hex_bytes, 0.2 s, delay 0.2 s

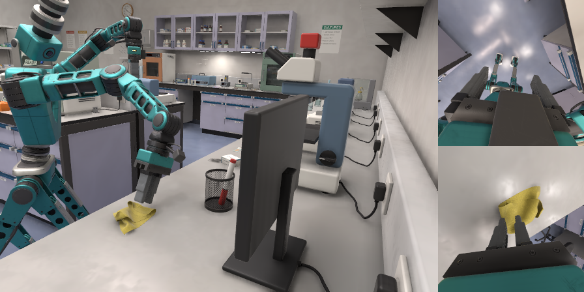R -183 352 706, -23 91 -35, -49 -42 -76, 20. L -354 72 1260, 0 100 0, 31 0 -95, 94. Camera 388, 1 27 96, 100 -5 0

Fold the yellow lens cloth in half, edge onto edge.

7EC950825A2780D7FFC9D800800800800800800000
